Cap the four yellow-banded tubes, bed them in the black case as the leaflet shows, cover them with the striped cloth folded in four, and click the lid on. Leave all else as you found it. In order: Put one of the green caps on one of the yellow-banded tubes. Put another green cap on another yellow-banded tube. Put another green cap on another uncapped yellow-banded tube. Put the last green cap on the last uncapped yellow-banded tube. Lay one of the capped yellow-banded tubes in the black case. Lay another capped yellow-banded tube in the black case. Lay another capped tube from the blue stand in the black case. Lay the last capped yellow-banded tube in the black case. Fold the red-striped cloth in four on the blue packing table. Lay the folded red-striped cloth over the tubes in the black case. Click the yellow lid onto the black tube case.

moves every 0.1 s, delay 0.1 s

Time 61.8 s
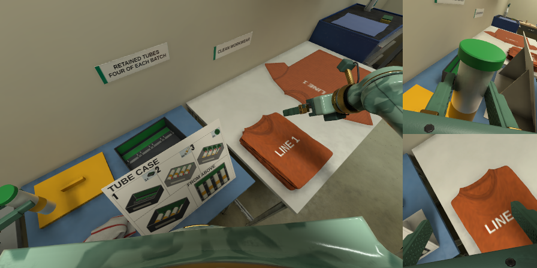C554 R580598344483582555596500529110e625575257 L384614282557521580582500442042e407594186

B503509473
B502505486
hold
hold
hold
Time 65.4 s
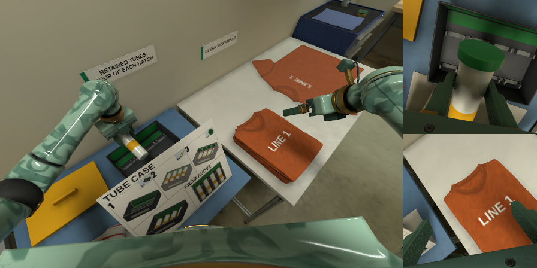C554 R580598344483582555596500529110e624575255 L429631334497600496566505575042e400590272

L478543486487500498500
L481543487490500498500
L486543490492500498500
L493542494e519510501
L497541497499500500500
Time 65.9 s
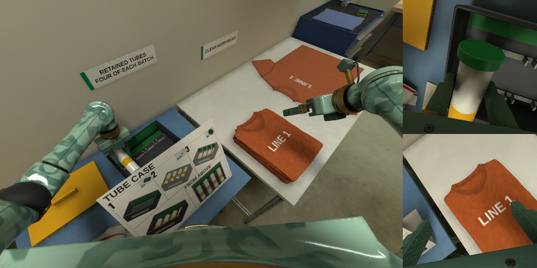C554 R580598344483582555596500529110e624575255 L419654328502597474566518573042e404593271

L501537498500500501500
L501530499
L501522500
L501514500
L501506500
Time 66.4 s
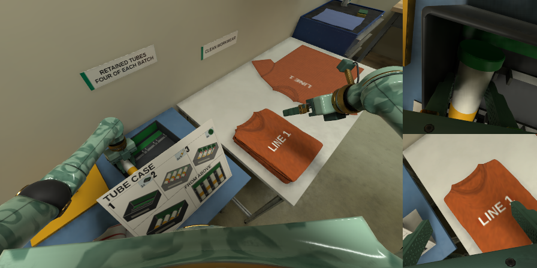C554 R580598344483582555596500529110e624575255 L418672327502596472566520572042e412595274

hold
hold
L500501500500500500510
L500501500500500500506
L499499500
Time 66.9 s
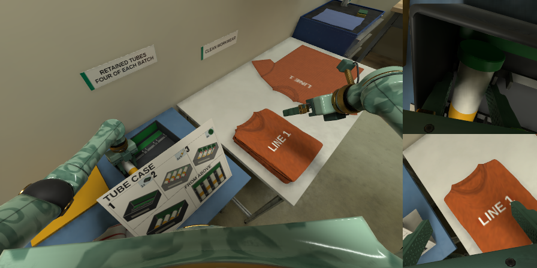C554 R580598344483582555596500529110e624575255 L418674327502596473566519572051e413595274

L500493501
L502485502
L503474504
L504465505
L505460505
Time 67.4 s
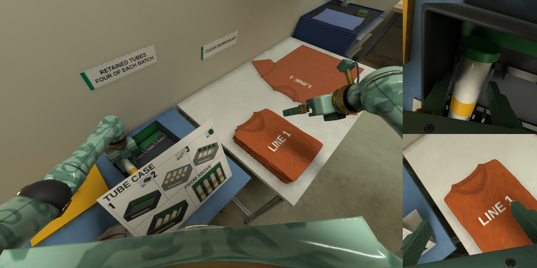C554 R580598344483582555596500529110e624575255 L419668328502596473566519572048e412595273

L505460505
L504467504
L503476503
L502487502
L500496501500500500500
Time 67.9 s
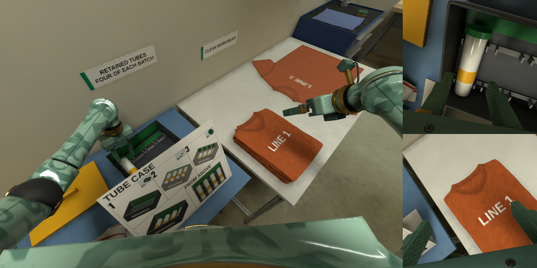C554 R580598344483582555596500529110e624575255 L421650330502596473566519572048e408593274

hold
hold
L500499499
B498502506
B495505518
L499500499 B491509531
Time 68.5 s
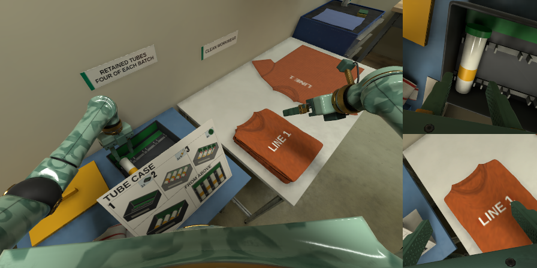C554 R580598344483582555596500529110e624575254 L421649330502596473566519572048e407593274

B487513543
B484516554
B481518564
B479519571
B477520576
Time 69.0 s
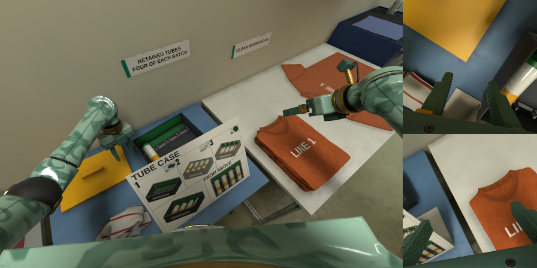C554 R580598344483582555596500529110e624575254 L421649330502596473566519572048e408593274

B476521578
B476522578
B477521576
B479520572
B481518564
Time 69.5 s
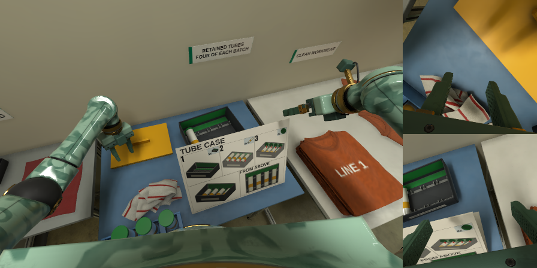C554 R580598344483582555596500529110e624575255 L421649330502596473566519572048e408593274

B484515555
B487512544
B491509532
B495506519
hold
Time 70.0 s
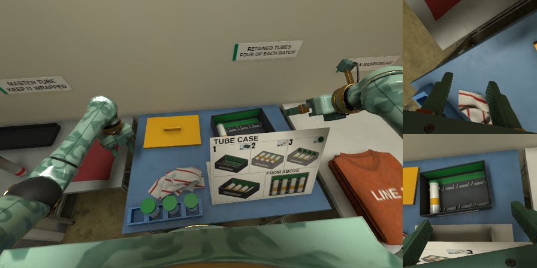C554 R580598344484582555596500529110e624575255 L421649330502596473566519573048e408593274

hold
hold
hold
hold
hold
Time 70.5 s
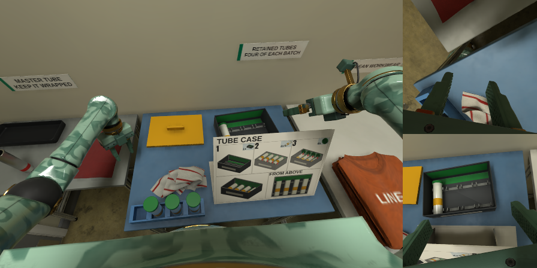C554 R580598344483582555596500529110e624575255 L421649330502596473566519572048e408593274

hold
R491499493502495502460 L496492500504505501500
R479498485503490505460 L491483499509510501500
R466498475505484507460 L485473498514515502500
R458497469507480509483e493517476 L482467498517519502500
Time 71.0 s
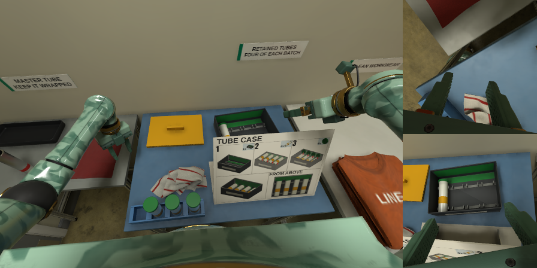C554 R576598341477580555594503535077e624576252 L420646330499598479571515569048e405593271

R454497466508477510500e489521474 L481463499519522503500
R453498465507477510500e488520476 L481462500520523503500
R453502465507477510500e485520477 L481461500520523503500
R453507465507477511500e483521478 L481461499520523503500
R456514467507478510500e480522477 L482461499520523503500
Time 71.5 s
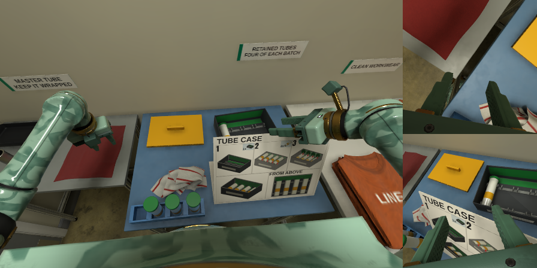C554 R552598324443567548571510569060e619586240 L410627330494599515592500539048e390592256

R459521468506480509500e477522478 L482461499520523503500
R464529471506482508500e475521478 L483460500519522503500
R468535474505484508500e474520479 L484462499518521503500
R470539476505485507500 L488469499515517502500
R471541476505485506500 L491478499511512502500
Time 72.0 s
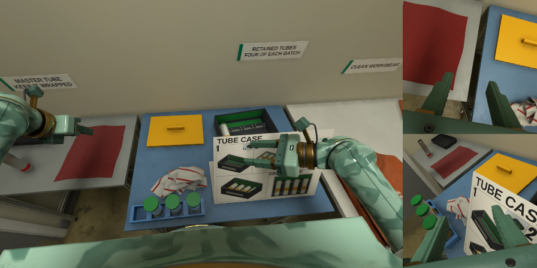C554 R532610308419551530541511591060e606597228 L402607330503587549600498498048e380588240

R472541477505486506500 L495489500506506501500
R473541477504486506500e475513494
R473541477504486505500e475513498 L500500501
R473540476505485505500e476513501
R473540476505486506500e476512505
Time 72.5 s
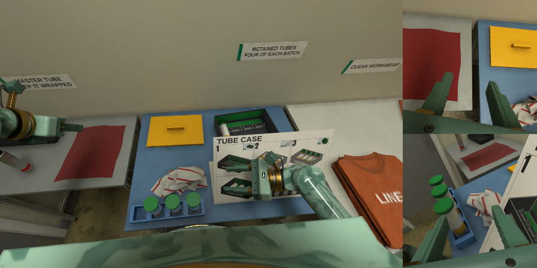C554 R517632296408538511514507599060e593604223 L400601330507582557599500487048e379587235

R475538478504487505500e477511507
R480530482503489504500e481508508
R486520488502492503500
R493511494
hold
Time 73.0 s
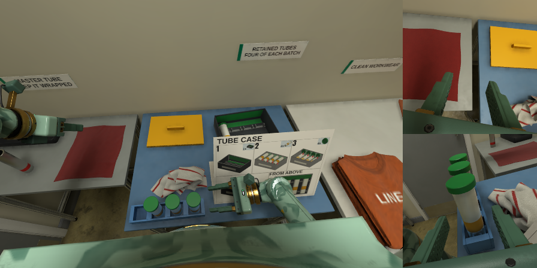C554 R505649286405529492492500600060e582610227 L400601330507582557599500487048e379587235

hold
hold
R491503499
R481506497
R474507497
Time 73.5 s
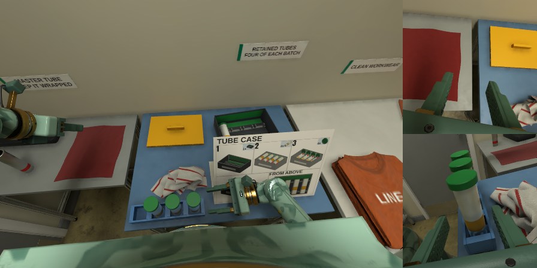C554 R503651285405529492491501600060e581610227 L400601330507582557599500487048e379587235

R473507497
R476507498
R481506498
R489503499
R497501499
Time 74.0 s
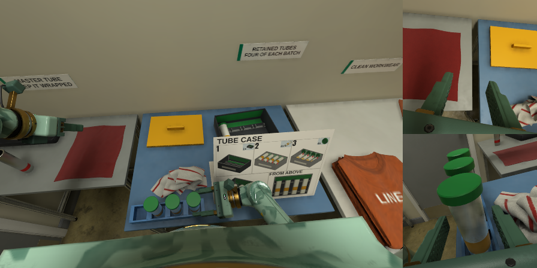C554 R491654284405529492491500600060e572612228 L400601330507582557599500487048e379587235

hold
hold
R500500500501500500460
R500500500500500500460
R500500500500500500460
R501499500500500500490
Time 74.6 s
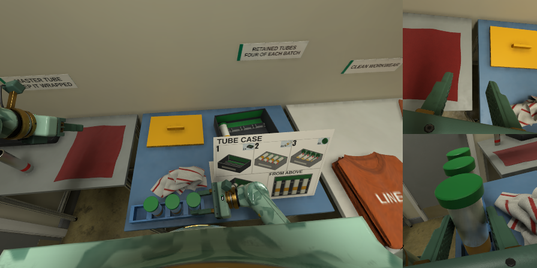C554 R490655284405529492491500600046e571612228 L400601330507582557599500487048e379587235

R501500500500500500490
R500500500500500500490
R500498500
R500487500
R500475499e506498495
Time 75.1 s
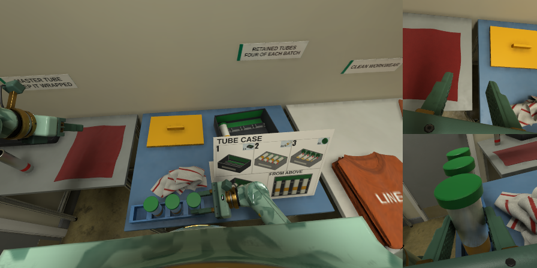C554 R490654284405529492492500600041e571612228 L400601330507582557599500487048e379587235

R500463499e510498494
R501455500e513497497
R500448500e515497501
R500445499500499501500e515497505
R500443499e514497509
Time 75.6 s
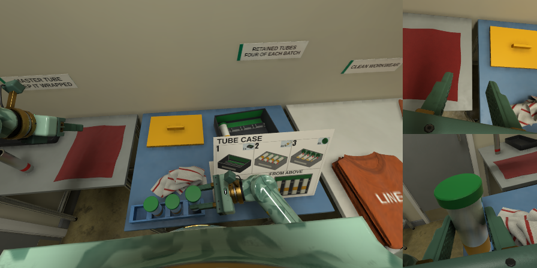C554 R490635284405530492492500600041e577611226 L400601330507582557599500487048e379587235

R500445499e512498512
R500455499e509499513
R500468499e505500511
R500482500e502500507
Re500500503
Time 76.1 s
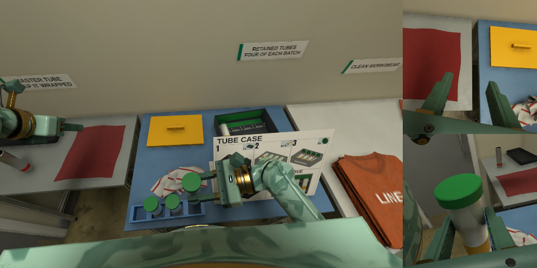C554 R490610284405530492492500600041e583610231 L400601330507582557599500487048e379587235

hold
hold
B501498504
B503494515
B506487531
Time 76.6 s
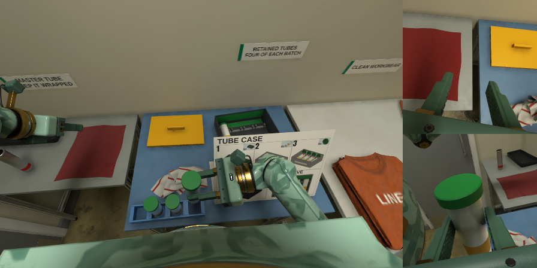C554 R490609284405529492492500600041e583610231 L400601330507582557599500487048e379587236

B510481547
B513476559
B515473567
B516471571
B516471569
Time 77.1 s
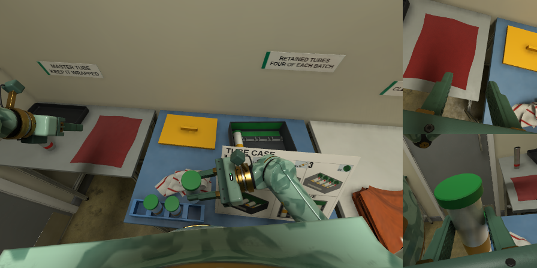C554 R490609284405529492492500600041e583610231 L400601330507582557599500487048e379587235

B514473563
R500499500 B512478553
B509484540
B505490523
hold
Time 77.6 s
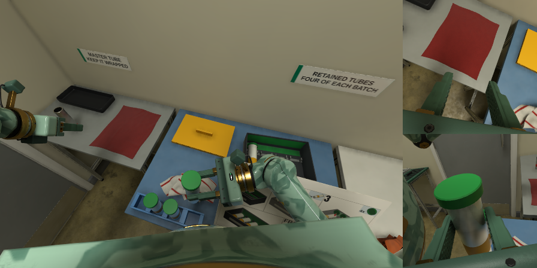C554 R490609284405529492492500600041e582610230 L400601329507582557599500487048e378587236

hold
hold
hold
hold
R502499512498505498500
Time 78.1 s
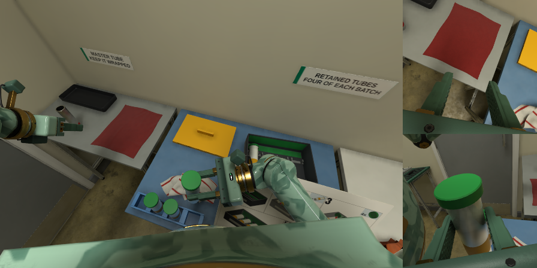C554 R490609284405529492492500600041e583610231 L400601330507582557599500487048e379587235

R504497526495512495500
R506496541491518493500e491503513
R509496551489523491500e487505518
R514497553488526490500e488504521
R520498551488527489500e490503522
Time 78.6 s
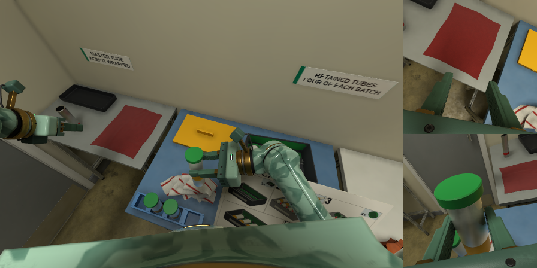C554 R492608299408539510516511598041e580611237 L400601330507582557599500487048e379587235

R528500546488526488500e494500522
R535503541488526488500e499498521
R543505537487526488500e504497520
R548507533487526487500e508495521
R551508529486525487500e510493523
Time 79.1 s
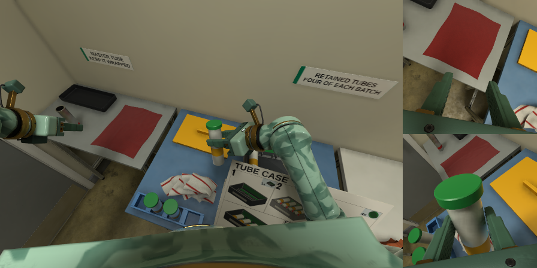C554 R511609325434564540566523572041e578611248 L400601330507582557599500487048e379587235

R553508527486525487500e511492524
R554510522484524487500e513490525
R556512516483524488500e517487524
R557514508481522489500e521485520
R557515502479520490500e525483518
